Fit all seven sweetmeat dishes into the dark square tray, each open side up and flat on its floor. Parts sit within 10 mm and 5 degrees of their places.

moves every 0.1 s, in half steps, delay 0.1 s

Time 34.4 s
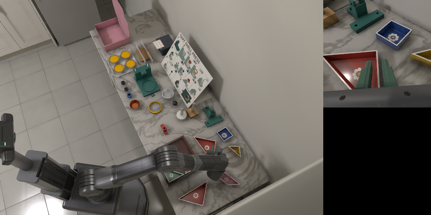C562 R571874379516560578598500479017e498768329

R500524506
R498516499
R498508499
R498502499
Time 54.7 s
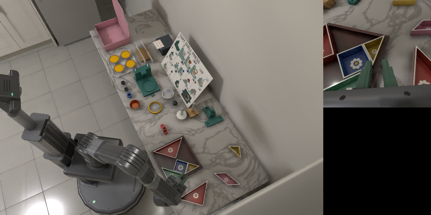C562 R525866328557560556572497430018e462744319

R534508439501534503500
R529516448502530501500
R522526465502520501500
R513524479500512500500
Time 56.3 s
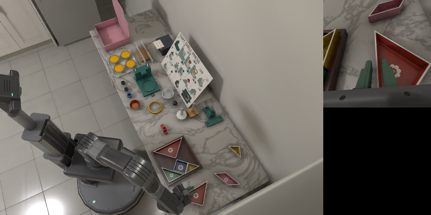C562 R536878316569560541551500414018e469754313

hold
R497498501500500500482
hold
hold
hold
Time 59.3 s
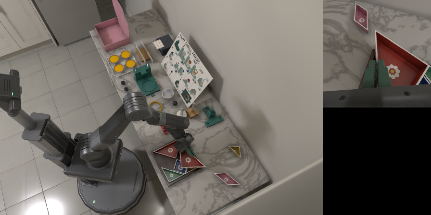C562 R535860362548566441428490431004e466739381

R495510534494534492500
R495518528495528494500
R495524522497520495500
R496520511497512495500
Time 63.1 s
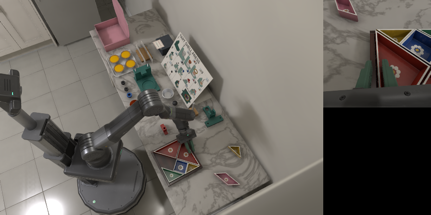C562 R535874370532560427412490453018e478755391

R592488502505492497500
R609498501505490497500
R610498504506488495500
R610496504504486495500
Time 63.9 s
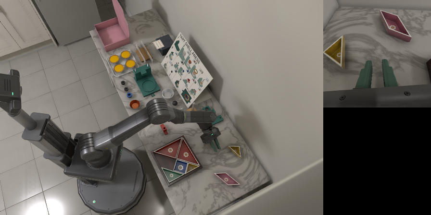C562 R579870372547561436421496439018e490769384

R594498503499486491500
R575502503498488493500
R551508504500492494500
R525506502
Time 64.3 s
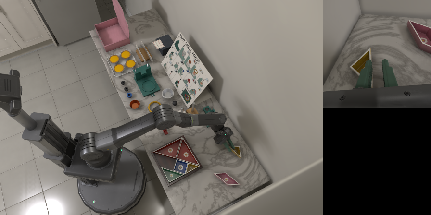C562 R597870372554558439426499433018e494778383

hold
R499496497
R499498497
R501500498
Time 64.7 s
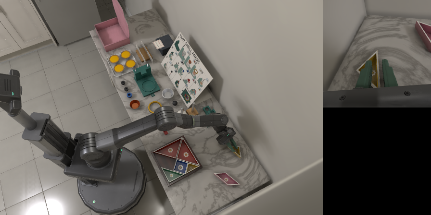C562 R600871373556558440427500431018e495781383

R504512493
R509522486
R507528485
R502524492
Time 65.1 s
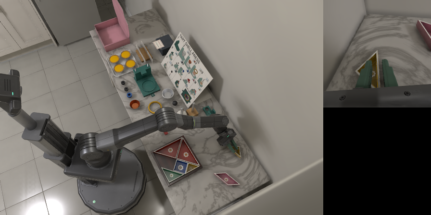C562 R601874371556558440427500431018e496783382

R499516497
R498510499
hold
hold
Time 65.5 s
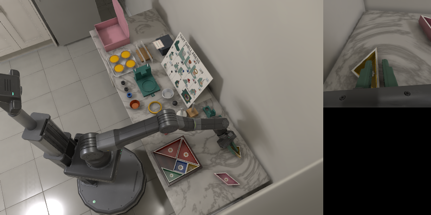C562 R602878370556558440427500431018e497787382

R498498499500498500482
hold
hold
hold
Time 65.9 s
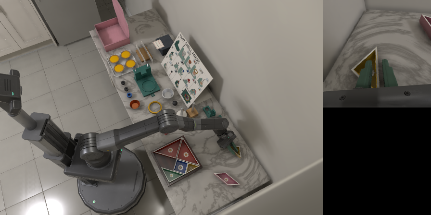C562 R602879370556558441428500431018e497787382

hold
hold
R496494499
R494472498
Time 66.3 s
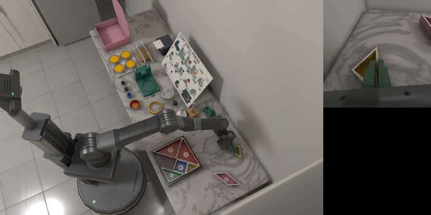C562 R602878370557558441428500431004e497786382

R489446496500502500500
R463428492500506500500
R435426488502508501500
R413440483502510501500
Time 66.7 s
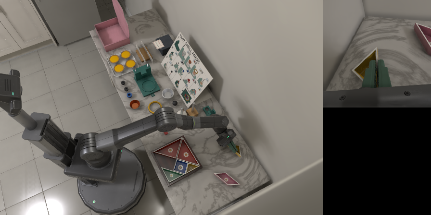C562 R599869370555558440427500432004e494778381

R400462479501512503500
R392482476501512503500
R390492476502512501500
R390498477501512498500
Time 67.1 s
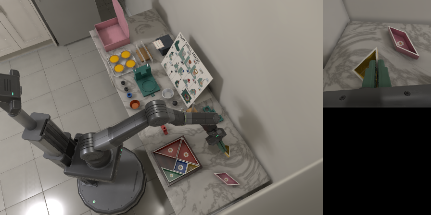C562 R576860365550559437421500438004e482757381

R389500479501512498500
R390500477501512498500
R390498477501512498500
R390500477501510498500
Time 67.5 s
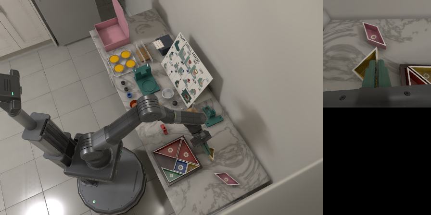C562 R553860361546559433417502445004e474747381

R390500477501508498500
R390498477501508498500
R389498479501508498500
R390500477499506497500
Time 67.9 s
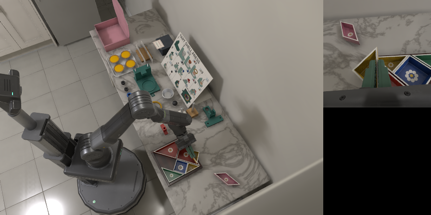C562 R533860357543558431414504449004e468741381

R392500478499506497500
R399506480
R411516482
R437526488500502500500
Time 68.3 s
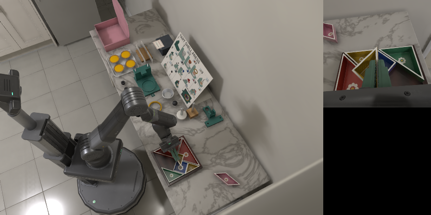C562 R508861353542557430412505452004e462736383

R463532492
R482522496
hold
R498498499
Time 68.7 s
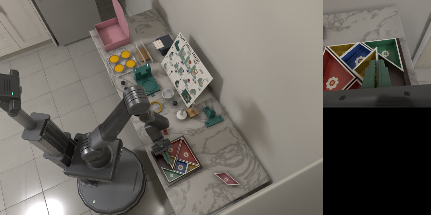C562 R501866351541557429412505453004e465739386

hold
hold
R500502500501500498500
R500506500
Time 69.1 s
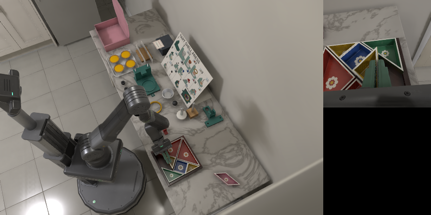C562 R501866351541557429412505453004e464739386

R498508499
R498512499
R498520499
R498524499
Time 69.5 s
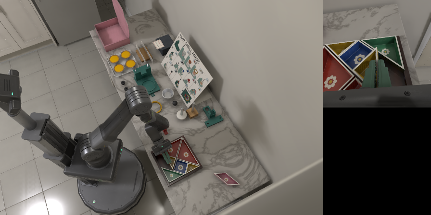C562 R501870352542557429412506453004e467742387

R498524499
R498520499
R500516500
R502510501
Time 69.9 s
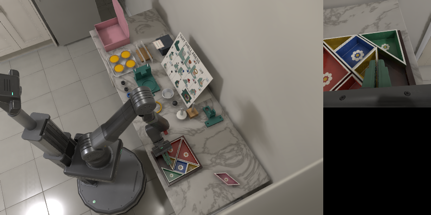C562 R501874352542557429412506453004e470746389

R502504501
hold
hold
R498498499500500500514
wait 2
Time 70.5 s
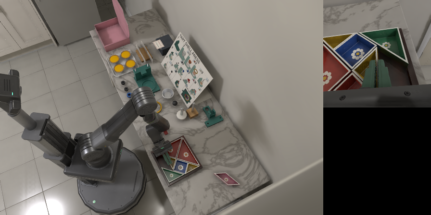C562 R502875352542557429412506453004e472747389

hold
R498494499
R503474497
R513454494503500499500
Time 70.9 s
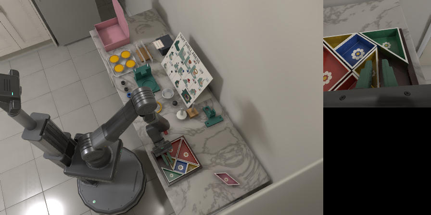C562 R502874352542557429412505453018e470745388

R543454484504500499500
R576468474506498502500
R595484465505496504500
R599494466505494504500
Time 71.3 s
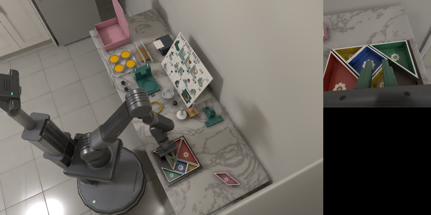C562 R514866348542560432412506452018e468740378

R599498466504490501500
R599498466502488501500
R599498466499488502500
R601498467499486502500
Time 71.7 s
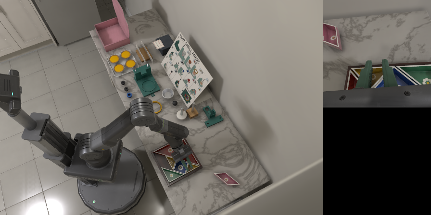C562 R533866342544562435415506447018e471742371

R600500469498484499500
R600498469496482499500
R600498469496480501500
R601498467494480500500
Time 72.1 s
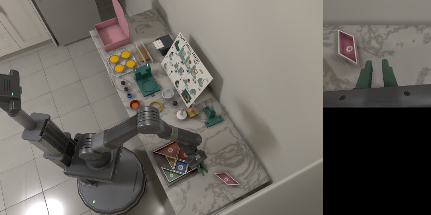C562 R557866334551561440422503437018e479750363

R594502469492482498500
R584510474492484498500
R560520483494488498500
R535528490498492499500
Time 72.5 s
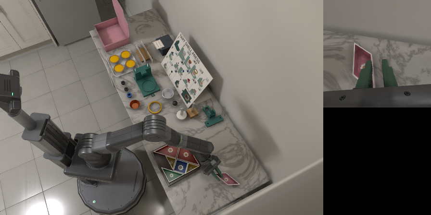C562 R577868327559558444431500428018e486759358

R513520498499494497500
hold
R497500501500500500500
hold
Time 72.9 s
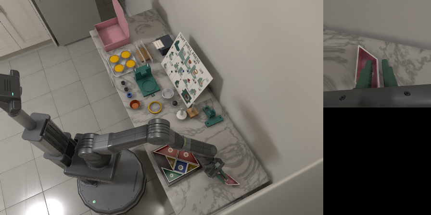C562 R580871327561557445433500426018e488761358

hold
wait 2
R497498501
R497498503
hold
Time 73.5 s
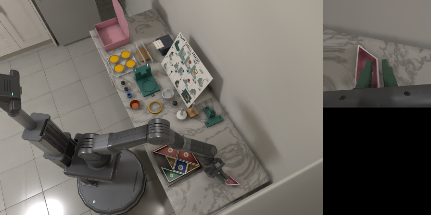C562 R580871327560557445433500426018e488761358

hold
hold
R504512493
R510524488
R510528488
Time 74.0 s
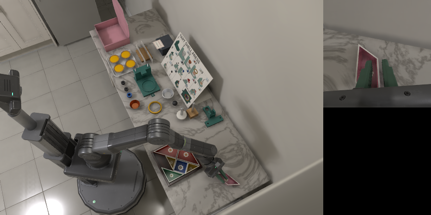C562 R581873326560557445433500426018e489764357

R504522495
R499516497
R498510499
hold
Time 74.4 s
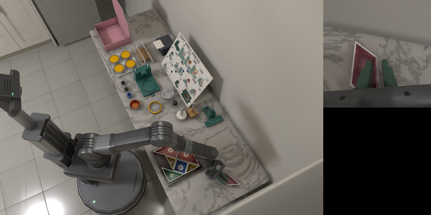C562 R582877325560557445433500426018e491766357

hold
R499498502500500500482
hold
R498500499
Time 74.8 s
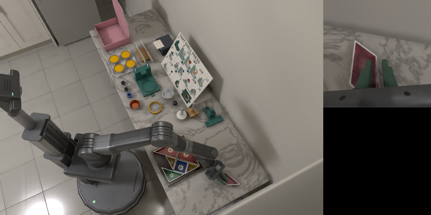C562 R582878325560557445433500426018e491767357

hold
hold
hold
R498494499
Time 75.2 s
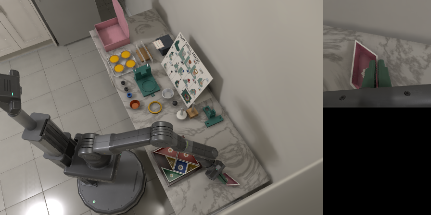C562 R582878325561557445433500426004e491767357

R496474501
R489448503
R465430510504506499500
R441426515506512500500
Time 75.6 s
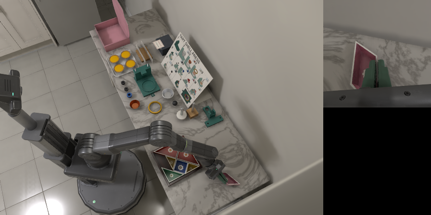C562 R581873325560558445433499426004e489763357

R418442520508514501500
R406462525508516501500
R399480527506518500500
R397492528506520502500
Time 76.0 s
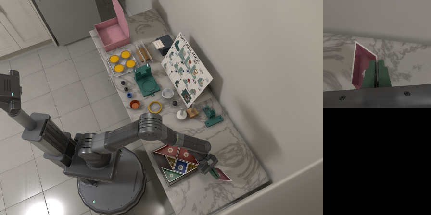C562 R566861329555561443426504433004e478748360

R395500527506520502500
R395500527504518499500
R395500527503516499500
R395500527501514498500
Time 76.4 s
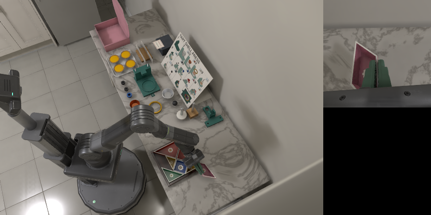C562 R541860336546563438417506445004e469739366

R395500527501514498500
R395498527501512498500
R397498528498510499500
R397500528496508499500
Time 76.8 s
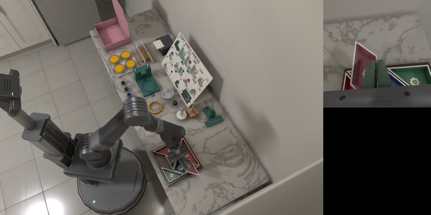C562 R522860341542563435413508452004e464735371

R399500529494506498500
R399500527494504498500
R406506525494500498500
R417514522494498498500
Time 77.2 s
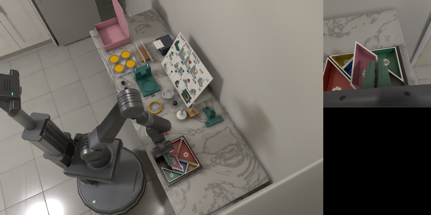C562 R500861348540560431411507455004e459733380

R441526515494498500500
R466532508496498501500
R484522503
hold
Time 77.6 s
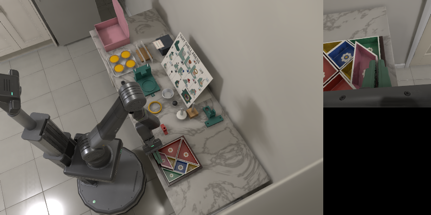C562 R487866351541557429412505453004e461737389

hold
hold
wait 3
R501498498
hold
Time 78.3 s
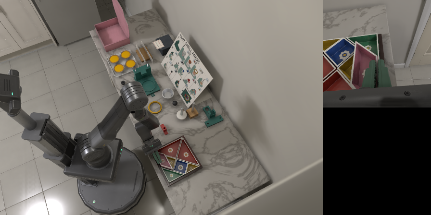C562 R487867351541557429412505453004e462738390

hold
hold
R498502499501500498500
R498506499
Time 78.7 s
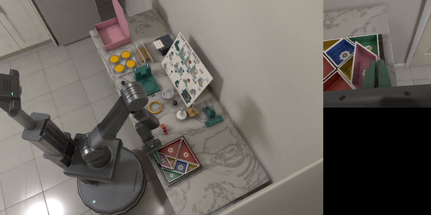C562 R487867351541557429412505453004e462738390

R498508499
R498510499
R498518499
R498526499
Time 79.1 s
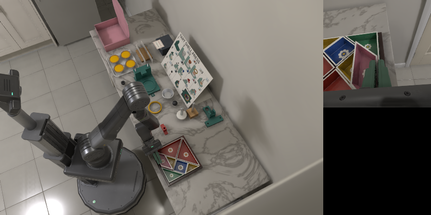C562 R487869351542557429412506453004e464740391

R498526499
R498520499
R498514499
R498510499
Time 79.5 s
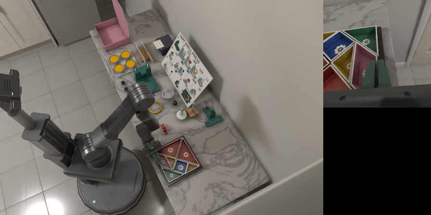C562 R487874351542557429412506453004e468746394

hold
hold
hold
R499500497502500501514
hold
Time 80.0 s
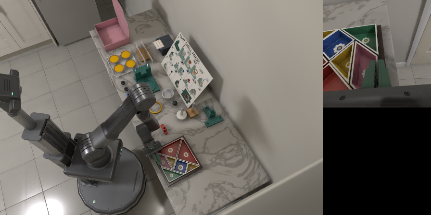C562 R487875351542557429412506453004e470747395

hold
hold
R498484499
R498458499
